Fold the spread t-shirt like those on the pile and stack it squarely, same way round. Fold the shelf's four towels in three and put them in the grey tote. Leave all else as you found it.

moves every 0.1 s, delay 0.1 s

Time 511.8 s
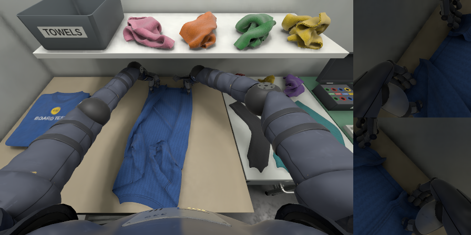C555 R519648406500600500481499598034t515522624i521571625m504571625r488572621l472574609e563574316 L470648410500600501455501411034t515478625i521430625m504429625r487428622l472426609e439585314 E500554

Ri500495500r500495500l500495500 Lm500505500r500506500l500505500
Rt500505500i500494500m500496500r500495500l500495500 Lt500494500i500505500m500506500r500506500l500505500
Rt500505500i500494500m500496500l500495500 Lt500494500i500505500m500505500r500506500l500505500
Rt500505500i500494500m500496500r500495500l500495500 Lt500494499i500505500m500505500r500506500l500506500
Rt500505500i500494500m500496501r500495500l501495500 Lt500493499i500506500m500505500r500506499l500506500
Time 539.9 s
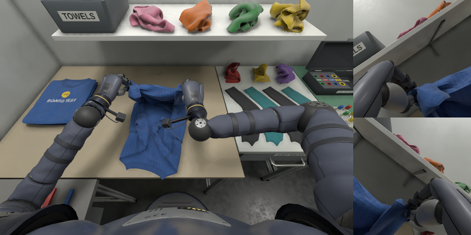C555 R511601356493562578494422562000t515539625i521552626m506554627r487547622l473549609e597580307 L451601365524562575481578441001t513465624i521449626m501449628r487453622l472451609e393616254 E500554

B439500500
B446500500
B454500500
B465500500
B476500500
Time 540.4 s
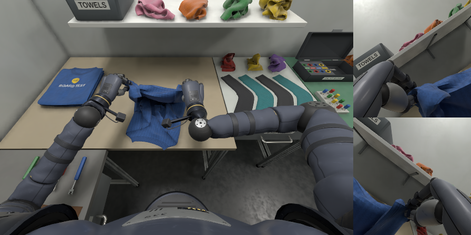C555 R511601357493562578494421562000t515539625i521552626m506554627r487547622l473549609e597580305 L451601366524562575481579441001t513465624i521449626m501449628r487453622l472451609e393616252 E500554

B489500500
hold
hold
hold
hold
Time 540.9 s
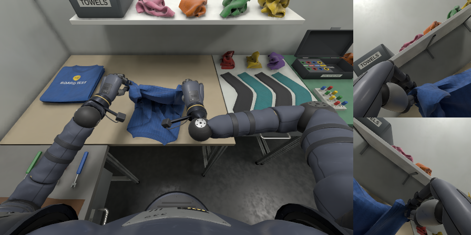C555 R511601356493562578494422562000t515539625i521552626m506554627r487547622l473549609e597580303 L451602365524562575481578441001t513465624i521449626m501449628r487453622l472451609e393616250 E500554

hold
hold
hold
hold
hold
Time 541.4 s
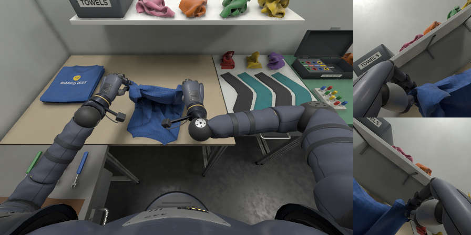C555 R511601356493562578494422562000t515539625i521552626m506554627r487547622l473549609e597580304 L451601365524562575481578441001t513465624i521449626m501449628r487453622l472451609e393616251 E500554

hold
hold
hold
R499502496 L499502498
R498505492499500500500 L498505494499501500500
R497509486498500500500 L497509490498501501500
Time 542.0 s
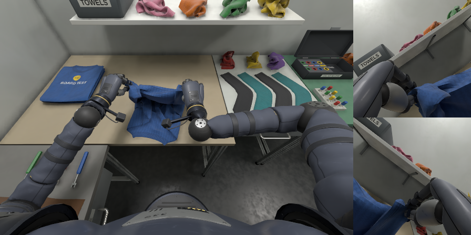C555 R511602356493562578494422562000t515539625i521552626m506554627r487547622l473549609e596581304 L451602365524562575481578441001t513465624i521449626m501449628r487453622l472451609e393616251 E500554

R496512482497499500500 L495512487497501501500
R495515479496499499500 L495515485496502501500
R495517478496499499500e494509499 L495517484496502501500
R495518479496499500500 L495518485496502502500
R496518481495499500500 L496518486495502502500
